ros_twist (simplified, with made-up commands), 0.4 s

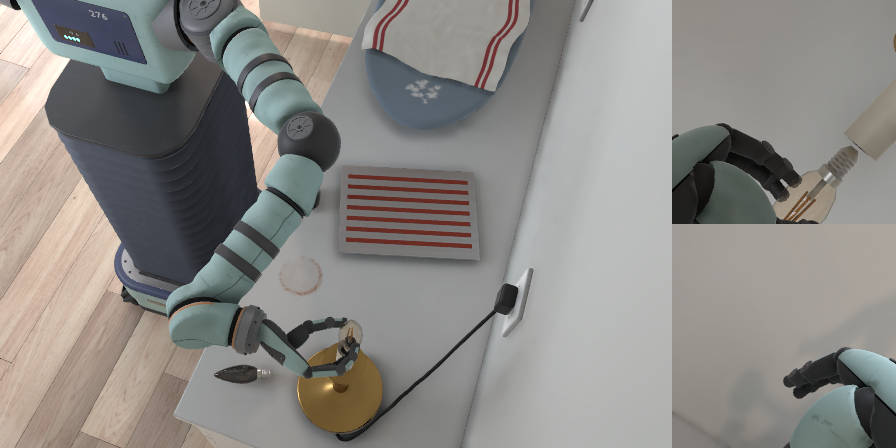R 370 -115 462, 29 96 -3, 94 -29 -19, 81, tips 13 -10 103, 18 89 104, 3 90 105. L 494 586 315, -63 78 -1, -78 -63 2, 26, tips 14 -19 105, 20 -57 106, 5 -57 105. Camera 766 620 1145, -46 -10 -88, -29 96 4

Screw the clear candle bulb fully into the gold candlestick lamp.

right_twist: {linear: {x: 0.000, y: 0.000, z: 0.000}, angular: {x: 0.00, y: 0.00, z: 0.00}}
right_gripper: {position: 0.081}
right_thumb: {thumb_x: 0.000, thumb_y: 0.000, thumb_z: 0.000}
right_index: {index_x: 0.000, index_y: 0.000, index_z: 0.000}
right_middle: {middle_x: 0.000, middle_y: 0.000, middle_z: 0.000}
left_twist: {linear: {x: 0.001, y: -0.003, z: -0.015}, angular: {x: -0.02, y: 0.03, z: 0.00}}
left_gripper: {position: 0.011}
left_thumb: {thumb_x: 0.000, thumb_y: 0.000, thumb_z: 0.000}
left_index: {index_x: 0.000, index_y: 0.000, index_z: 0.000}
left_middle: {middle_x: 0.000, middle_y: 0.000, middle_z: 0.000}
